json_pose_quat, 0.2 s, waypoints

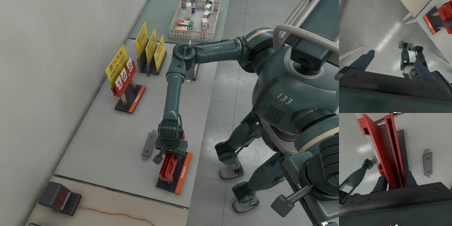R 489 24 984, 0 -1 -100, 83 -56 0, 40. L 297 339 1308, 0 0 -100, 0 -100 0, 110. Base. Camera 546 397 1822, -10 -57 -82, -96 26 -7
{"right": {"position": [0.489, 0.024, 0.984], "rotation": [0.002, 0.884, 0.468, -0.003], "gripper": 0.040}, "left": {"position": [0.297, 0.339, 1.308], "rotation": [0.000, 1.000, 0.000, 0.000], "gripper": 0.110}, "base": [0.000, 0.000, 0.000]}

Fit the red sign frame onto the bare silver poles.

{"right": {"position": [0.488, 0.025, 0.976], "rotation": [0.001, 0.883, 0.469, -0.005], "gripper": 0.000}}
